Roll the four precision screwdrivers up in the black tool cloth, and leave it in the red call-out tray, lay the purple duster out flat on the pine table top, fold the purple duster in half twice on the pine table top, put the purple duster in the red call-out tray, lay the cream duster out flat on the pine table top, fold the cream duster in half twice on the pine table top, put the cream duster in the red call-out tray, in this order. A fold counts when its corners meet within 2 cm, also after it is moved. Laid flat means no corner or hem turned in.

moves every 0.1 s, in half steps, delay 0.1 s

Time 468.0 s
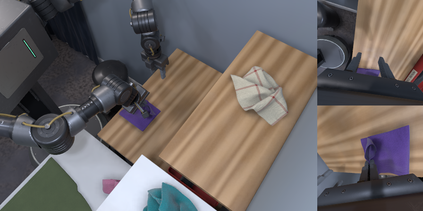C562 R479756387524592531438539432003e419684324 L495747419511599491578486439050e474657480

hold
hold
R501504502
R504508507
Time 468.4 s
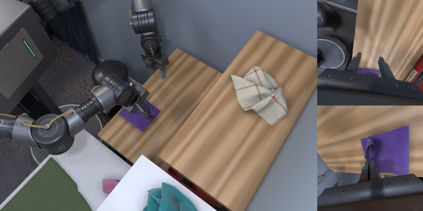C562 R479756387524592531438539432003e419684324 L495747419511599491578486439050e474657480

R508510510498498501500
R508510510
R508510508
R506510508498500500500
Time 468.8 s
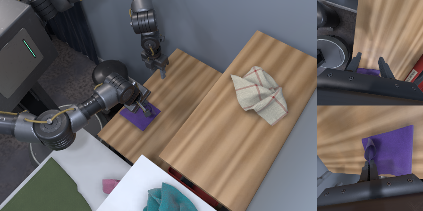C562 R481758389523593530438538431003e419684329 L495747419511599491578486439050e474657480

R506510508
R505512505
R503514505
R503514505
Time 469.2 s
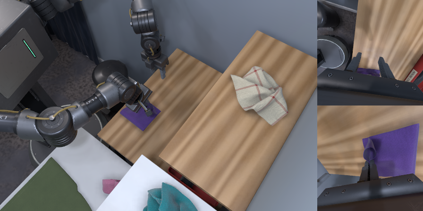C562 R482761391523593529439537431003e420686331 L495747419511599491578486439050e474657480

R503514505
R503512503
R501508502
hold
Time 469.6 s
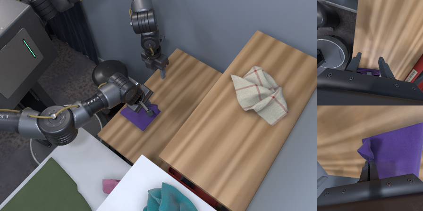C562 R483763391523593529439538431003e420687333 L495747419511599491578486439050e474657480

hold
L500500500
R500502498
R499502498
R497502495
R498504493
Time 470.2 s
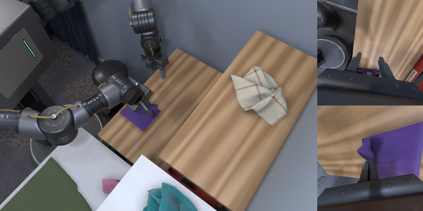C562 R482763391523593530439538430003e420687333 L495747419511599491578486439050e474657481

R498504491
R496504491
R496502493
R497502495
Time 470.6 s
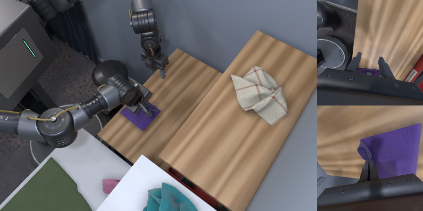C562 R482763390523593529439538431003e420688331 L495747419511599491578486439050e474657481

hold
hold
hold
R492486490
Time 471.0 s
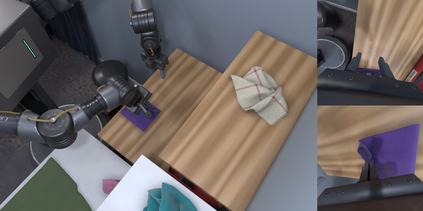C562 R481763390523593529439537431003e420688330 L495747419511599491578486439050e474657481

R485472480500498498500
R480464474502498499500
R478464474
R478464474
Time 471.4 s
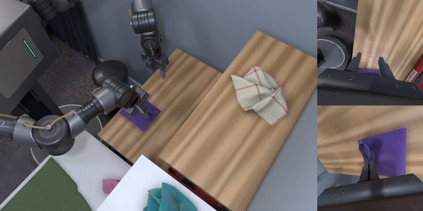C562 R478757385524592531440539430003e418685322 L495747419511599491578486439050e474657481

R478466474500498498500
R476466471e489476454
R475468469e486476457
R475468469502498500500e487480455
